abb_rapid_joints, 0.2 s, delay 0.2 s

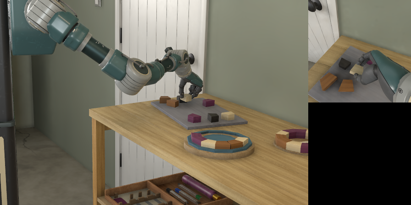R joints 52 14 -58 73 42 -53 46, 652 91 58, -7 39 -92, 98 17 -1, 27, tips 15 26 124, 24 68 125, 6 68 125, -10 41 57, -22 41 52. Torso joints 797. Base. Camera -103 -1838 565, 29 92 -25, 95 -30 2
MoveAbsJ [51.6,14.4,-58.3,72.8,41.7,-53.1,45.6], vmax, fine, tool0;
g_MoveTo 26.7;
Set_thumb [15.2,26.3,124.1];
Set_index [24.0,67.9,125.3];
Set_middle [6.0,68.0,125.2];
Set_ring [-9.6,40.9,56.9];
Set_little [-21.6,41.1,51.8];
Set_torso [797.4];
Set_base [0.0,0.0,0.0];

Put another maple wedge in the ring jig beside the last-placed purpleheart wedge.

MoveAbsJ [47.5,24.6,-54.1,88.0,36.9,-61.7,57.5], vmax, fine, tool0;
g_MoveTo 12.3;
Set_thumb [17.2,45.0,118.4];
Set_index [22.7,57.2,122.6];
Set_middle [5.5,59.0,121.8];
Set_ring [-10.5,42.1,55.8];
Set_little [-21.7,42.3,50.6];
Set_base [-0.1,-0.2,0.0];
